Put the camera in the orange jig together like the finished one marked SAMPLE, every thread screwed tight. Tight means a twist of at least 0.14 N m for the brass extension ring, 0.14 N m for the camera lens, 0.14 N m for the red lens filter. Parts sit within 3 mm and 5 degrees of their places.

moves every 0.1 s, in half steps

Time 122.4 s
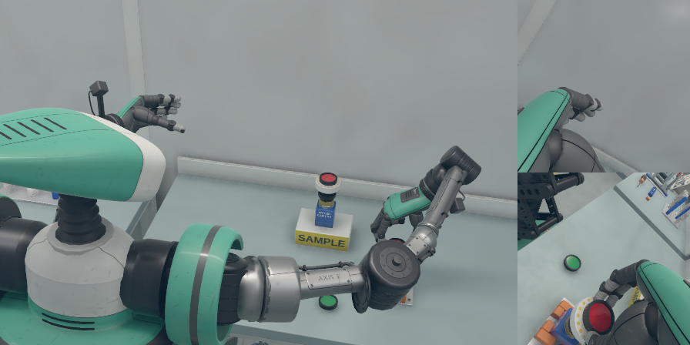C534 R575739545501600500400501507036t515522624i524572626m506573625r490542558l478541552e555702478 L460682578597521516516500401096t515512623i521394624m504394625r487393622l472396602e391751524

R500504500
hold
hold
R500504500500518500500
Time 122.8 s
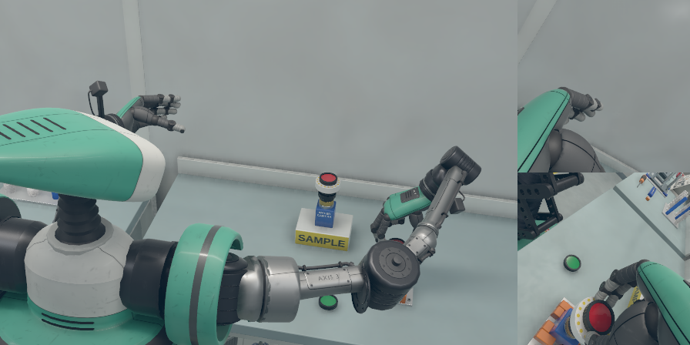C534 R575739545501600500400501507036t515521624i524572626m506573625r490542558l478541552e555702478 L459682578597521516516500401096t515512623i521394624m504394625r487393622l472396602e391751524

R500504500500542500500
R501502499501576499500
R501502499501602499500
R500500500501618499500
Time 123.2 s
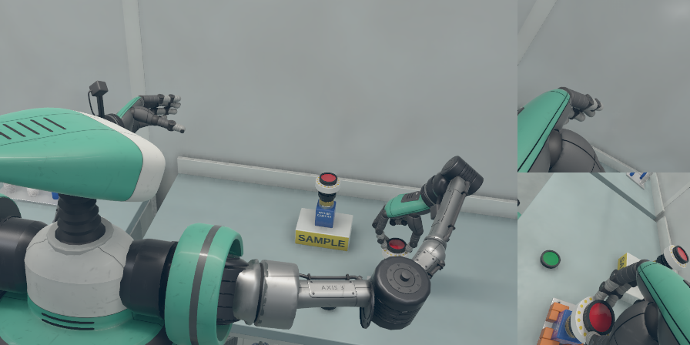C534 R574740545501600500409501541036t514522624i524571626m506573625r490542558l478541552e558700463 L460682578597521516516500401096t515512623i521394624m504394625r487393622l472396602e391751524

R500500500501620499500t502507499i499497499
R499500501501616499500
R499500501503610500500t502507499e483422426
R499498501504602499500t502508498i500496499m500495499
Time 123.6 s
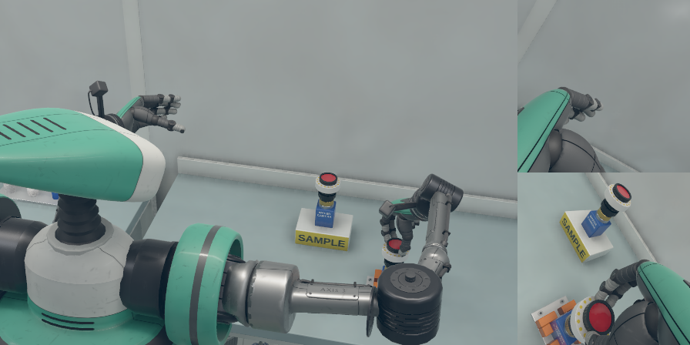C534 R574740545501600498475503597036t515522624i523572625m506573625r490542558l478541552e557684444 L459682578597521516516500401096t515512623i521394624m504394625r487393622l472396602e391751524

R499498501504594499500t502510498i500495499r500500499l500501499
R497498503501588499500m500495499
R497498503501588499500t501511498m500494499e497486500
R497498503501590499500r500501499
